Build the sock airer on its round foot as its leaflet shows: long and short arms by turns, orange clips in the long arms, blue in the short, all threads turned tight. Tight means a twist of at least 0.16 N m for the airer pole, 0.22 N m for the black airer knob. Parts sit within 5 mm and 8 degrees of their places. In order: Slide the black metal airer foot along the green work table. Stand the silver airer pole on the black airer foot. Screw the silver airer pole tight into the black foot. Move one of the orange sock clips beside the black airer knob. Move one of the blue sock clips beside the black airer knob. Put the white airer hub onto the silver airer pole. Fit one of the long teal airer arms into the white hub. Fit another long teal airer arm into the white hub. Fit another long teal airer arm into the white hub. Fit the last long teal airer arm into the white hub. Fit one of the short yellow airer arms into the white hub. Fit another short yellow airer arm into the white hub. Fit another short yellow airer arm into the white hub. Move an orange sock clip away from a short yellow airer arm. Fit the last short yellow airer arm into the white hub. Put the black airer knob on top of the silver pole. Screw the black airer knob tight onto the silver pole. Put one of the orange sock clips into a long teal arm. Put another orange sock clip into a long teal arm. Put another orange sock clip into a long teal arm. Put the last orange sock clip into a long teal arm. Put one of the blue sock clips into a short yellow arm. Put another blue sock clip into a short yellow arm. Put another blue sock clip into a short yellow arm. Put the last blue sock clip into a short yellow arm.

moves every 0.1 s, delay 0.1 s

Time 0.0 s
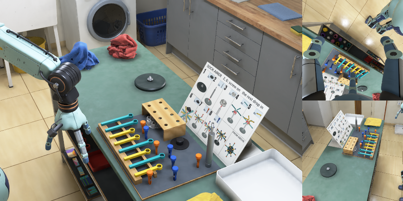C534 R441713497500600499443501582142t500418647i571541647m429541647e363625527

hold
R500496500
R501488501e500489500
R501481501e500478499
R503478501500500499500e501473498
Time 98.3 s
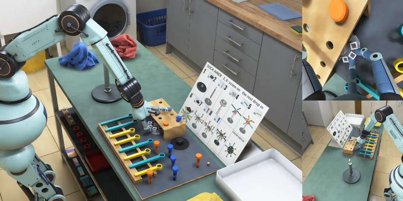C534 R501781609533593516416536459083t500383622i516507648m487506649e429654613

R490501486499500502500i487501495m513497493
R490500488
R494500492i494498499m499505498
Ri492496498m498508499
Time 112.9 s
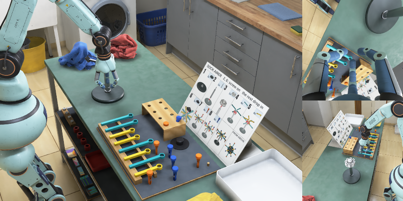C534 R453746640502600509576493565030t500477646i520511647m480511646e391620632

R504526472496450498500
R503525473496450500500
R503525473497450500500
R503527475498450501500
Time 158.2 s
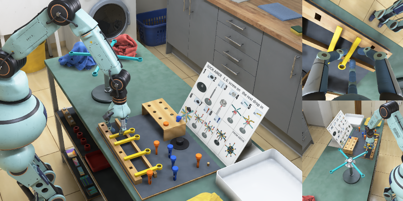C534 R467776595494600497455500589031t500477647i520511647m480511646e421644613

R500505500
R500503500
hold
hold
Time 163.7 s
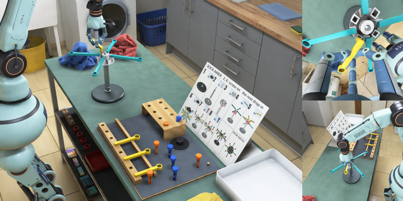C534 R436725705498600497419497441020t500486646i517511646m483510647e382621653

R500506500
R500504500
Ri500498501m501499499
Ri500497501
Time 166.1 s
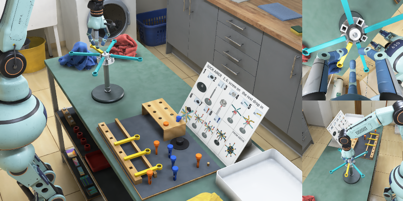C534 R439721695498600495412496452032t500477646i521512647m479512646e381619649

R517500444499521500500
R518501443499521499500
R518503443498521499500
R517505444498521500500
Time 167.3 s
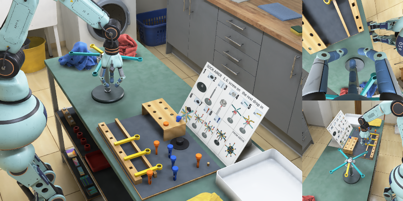C534 R460736624495600497411497545030t500477646i520512647m480512647e392620629

R515535453498521499500
R515535453498521499500
R515536453498521499500
R515535454498521499500
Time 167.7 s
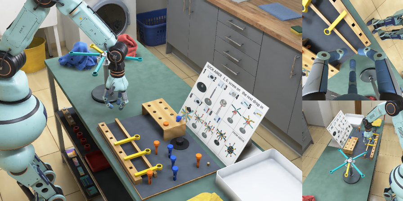C534 R466751604494600497430498571030t500477646i520512647m480512647e406628621

R515536455498521499500
R513537460499519499500
R508534474499512500500
R504527488499505500500
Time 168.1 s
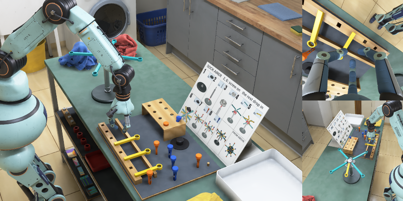C534 R472766586493600498453499588030t500477646i520512647m480512647e418640609

R502516497
hold
hold
R500500500
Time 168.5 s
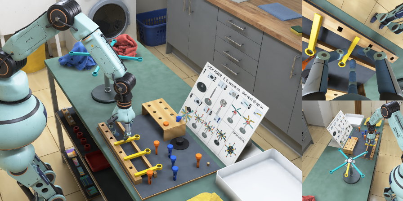C534 R473772584493600497455500589030t500477646i520512647m480512647e422646607

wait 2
R501506499
R502511499
R502513500500499500500
R501511500
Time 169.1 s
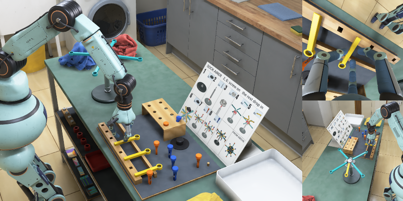C534 R473774584493600497455500589030t500477646i520512647m480512647e423647606

R500508500
R499506500
hold
hold
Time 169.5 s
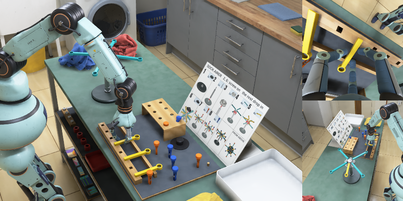C534 R473778584494600497454500589030t500477646i520512647m480512647e425649606

hold
Rt500505501i497498500m503498500
Rt500508499
Rt500509498i497498500
Rt500510497
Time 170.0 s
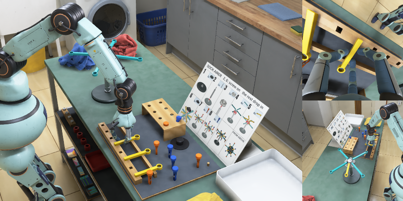C534 R473778584494600497454500589025t500481647i518511647m482510647e425649606

Rt500509497m501499500
Ri498498499m502498500
Ri497496498m503496499
Ri497494498m503494499
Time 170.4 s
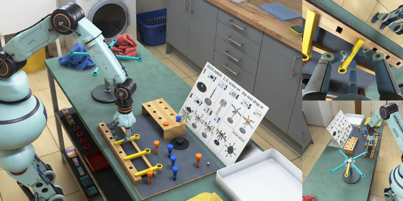C534 R473778584494600497454500589021t500486645i517512647m483512647e425649606

Ri496492497m504492498
Ri496491497m504491497
hold
hold
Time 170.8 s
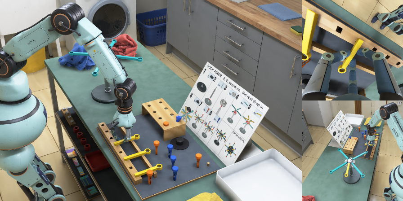C534 R473778584494600497454500589020t500485646i517510647m484510647e425649606

R500490500
R500478501
R499471505
R499469512
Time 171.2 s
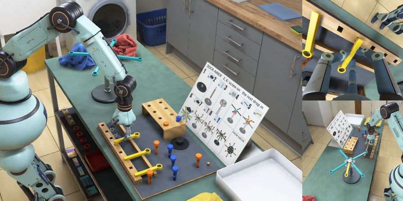C534 R473774584494600497454500589020t500484646i517509647m484509647e423647607

R498467525500499499500
R496465538
R495464545501498500500
R495464548
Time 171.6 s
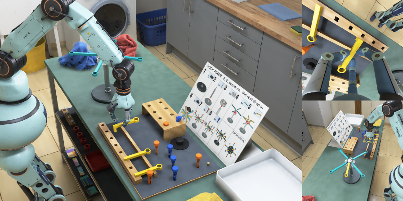C534 R472759594495600496454501589020t500484646i517509647m484509647e415636614

R495464549501498500500
R495464549
R495464549501498501500
R496464550501498501500
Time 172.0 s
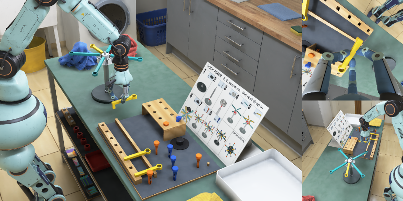C534 R470743615496600497451501587020t500484646i517509647m484509647e404627625

R496463550501498500500
R495464550501498500500
R494467550501498500500
R495470552501498500500
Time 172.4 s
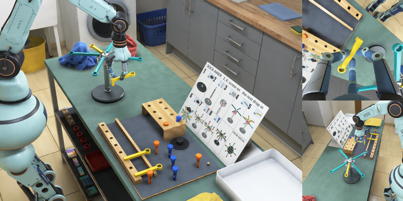C534 R468728637496600497449501586020t500484646i517509647m484509647e395622632

R495478555501498501500
R495485558501498501500
R495492559501498500500
R494496561
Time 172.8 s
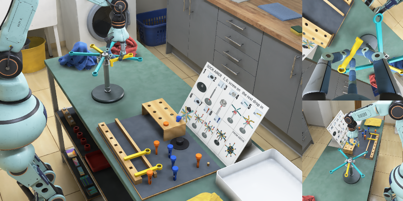C534 R465717661496600497446501584020t500484646i517509647m484509647e391621639

R494499561501498500500
R494501560
R494503555501498500500
R495507547
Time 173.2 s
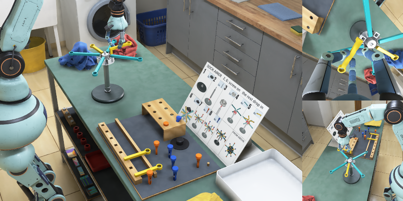C534 R462716688497600497444501583020t500484646i517509647m484509647e393624649

R498514529
R499519513502500499500
R500513503
hold
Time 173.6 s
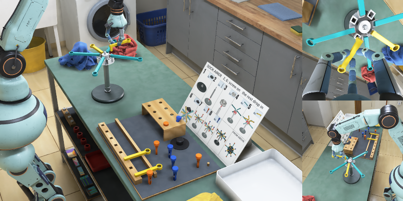C534 R461722702498600498443501582020t500484646i517509647m484509647e396628656

R500500499500500500500
hold
hold
R500502500
R500503500501500500500
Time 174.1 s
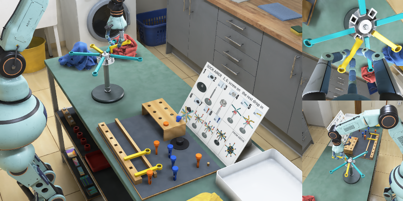C534 R461723702498600498443500582020t500484646i517509647m484509647e396628656

R500503500
R500503499
R500505499
R500506500
